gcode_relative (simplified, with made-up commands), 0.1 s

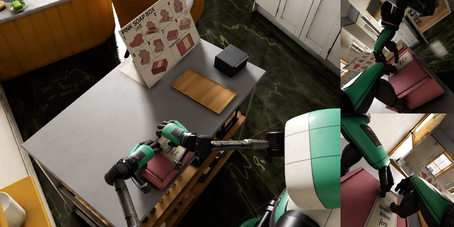R 594 -40 832, 36 -14 -92, 93 -3 37, 34, tips 16 26 123, 21 76 125, 4 75 125, -13 77 121, -27 78 110. L 594 58 804, 9 -30 -95, 1 95 -30, 96, tips 15 13 123, 21 -106 124, 4 -106 125, -12 -106 121, -28 -104 102. Base. Camera 172 475 1904, 36 -47 -81, -80 -60 -1

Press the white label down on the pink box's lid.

T1 G91 G1 X-4.9 Y0.0 Z-0.4 A0.0 B0.0 C0.0 S47.4
T1 M100 (thumb) 0.0 -1.3 -0.1
T2 G91 G1 X0.0 Y0.0 Z0.0 A0.0 B0.0 C0.0 S89.4
